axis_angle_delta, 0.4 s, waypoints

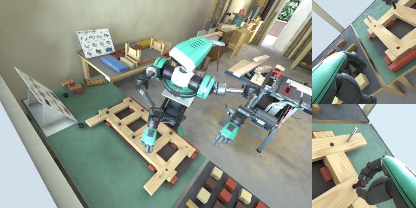R 691 79 91, -2 0 -100, 96 28 -1, 13, tips 16 34 124, 24 62 125, 6 61 124, -10 43 56, -22 42 51. L 460 409 168, 1 1 -100, -96 28 -1, 67, tips 15 -6 124, 24 -88 125, 6 -88 125, -10 -40 66, -22 -39 60. Base. Camera 1159 236 849, -71 -27 -65, -47 87 16

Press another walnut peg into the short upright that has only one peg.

right position: 0.1 0.0 -1.0; rotation: -0.03 -1.00 0.06 0.1; gripper: 0.0; thumb: 0.0 1.1 -0.3; index: -0.1 -0.5 -0.2; middle: 0.0 -0.5 -0.2; ring: 0.0 0.0 0.0; little: 0.0 0.0 0.0
left position: 0.0 0.0 0.0; rotation: -0.24 -0.23 -0.94 0.1; gripper: 6.7; thumb: 0.0 0.0 0.0; index: 0.0 0.0 0.0; middle: 0.0 0.0 0.0; little: 0.0 0.0 0.0
base: 0.0 0.0 0.0
